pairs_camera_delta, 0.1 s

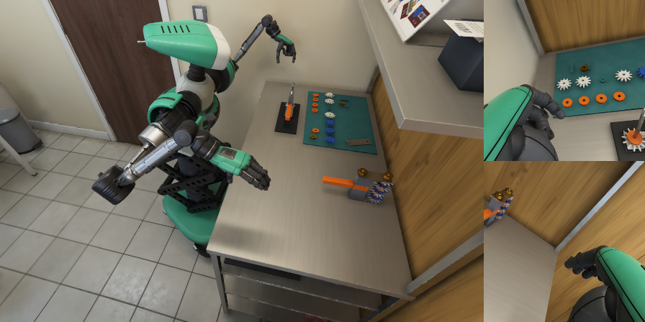R 17 56 727, 31 72 62, 91 -3 -42, 96, tips 15 -12 123, 21 106 124, 4 106 125, -13 107 122, -28 104 102. L 241 -549 1366, 3 92 39, -100 5 -5, 46, tips 15 -5 125, 15 -88 126, 6 -44 74, -10 -40 66, -21 -39 59. Base. Camera 815, -1 -70 -71

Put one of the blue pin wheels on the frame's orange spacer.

R: position x=+0 y=+0 z=+0 thumb thumb_x=+0 thumb_y=+0 thumb_z=+0 | L: position x=+10 y=+9 z=-7 rotation rx=+0.0 ry=+1.2 rz=+1.3 grip=+1 thumb thumb_x=+0 thumb_y=+0 thumb_z=+0 index index_x=+0 index_y=+0 index_z=+0 middle middle_x=+0 middle_y=+0 middle_z=-1 ring ring_x=+0 ring_y=+0 ring_z=-1 little little_x=+0 little_y=+0 little_z=-1
